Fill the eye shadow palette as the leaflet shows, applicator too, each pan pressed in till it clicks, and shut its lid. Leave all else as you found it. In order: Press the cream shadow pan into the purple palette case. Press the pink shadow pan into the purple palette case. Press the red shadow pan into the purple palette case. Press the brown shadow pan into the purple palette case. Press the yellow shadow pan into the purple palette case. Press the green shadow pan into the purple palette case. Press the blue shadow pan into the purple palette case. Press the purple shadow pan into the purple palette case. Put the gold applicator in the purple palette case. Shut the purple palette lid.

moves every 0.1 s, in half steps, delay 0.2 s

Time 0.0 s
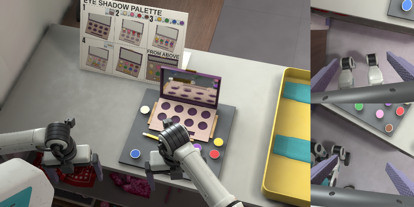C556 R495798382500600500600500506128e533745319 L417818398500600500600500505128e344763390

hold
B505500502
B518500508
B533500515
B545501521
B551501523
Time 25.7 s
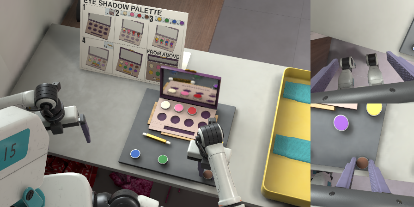C556 R520845412500600500596500471033e533803342 L404818431500600500599500516128e332763415

R500484500500500500490
R500464503
R500454530
R501458567
R501474591
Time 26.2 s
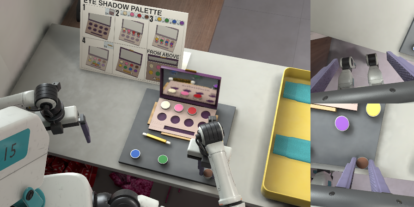C556 R520842412500600500596500471032e533803344 L404818431500600500599500516128e332763415

R502490601
R504498605
R504500605
R504500605
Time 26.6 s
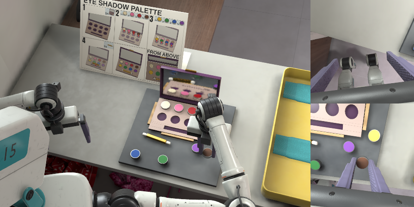C556 R520835430500600499596500471032e537792362 L404818431500600500599500516128e332763415

R502502606
R504504605e469424585
R505504604
R506508584
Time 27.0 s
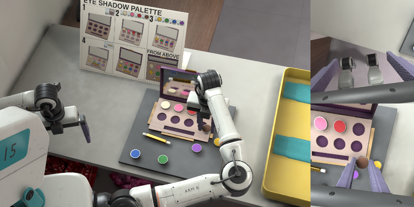C556 R521834453500600499596500471032e534778381 L404818431499600500599500516128e332763415

R502528550
R502526523
hold
hold
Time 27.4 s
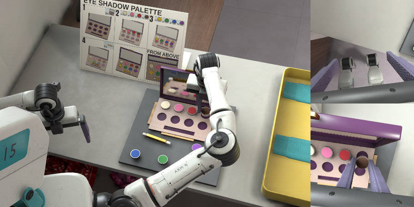C556 R521837471500600499596500471032e526767396 L404818431500600500599500516128e332763415

hold
R501510499
R501518499e499494501
R500518500e497492503
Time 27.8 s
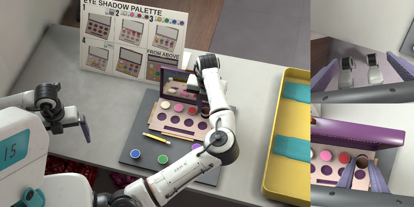C556 R521839472500600500596500471032e526767397 L404818431500600500599500516128e332763415

R499514501e497494503
R500518500
R500518500
R501522499
